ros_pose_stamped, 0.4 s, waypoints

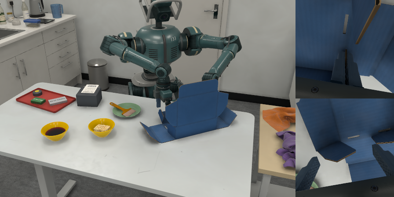R 516 -127 90, 0 0 -100, 99 11 0, 98. L 568 112 27, 19 1 -98, -3 100 1, 2. Base. Camera 1720 -516 811, -86 22 -46, 26 97 -2
right_pose: {position: {x: 0.5165, y: -0.1269, z: 0.0903}, orientation: {x: -0.668, y: -0.744, z: 0.002, w: 0.001}}
right_gripper: {position: 0.0983}
left_pose: {position: {x: 0.5680, y: 0.1124, z: 0.0268}, orientation: {x: -0.015, y: 0.995, z: 0.005, w: 0.097}}
left_gripper: {position: 0.0023}
base: {forward: 0.0000, left: 0.0000, turn_left: 0.000}

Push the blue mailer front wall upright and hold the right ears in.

right_pose: {position: {x: 0.5191, y: -0.1262, z: 0.0889}, orientation: {x: -0.668, y: -0.744, z: 0.002, w: 0.001}}
left_pose: {position: {x: 0.5651, y: 0.1118, z: 0.0148}, orientation: {x: -0.011, y: 0.996, z: 0.008, w: 0.085}}
left_gripper: {position: 0.0000}
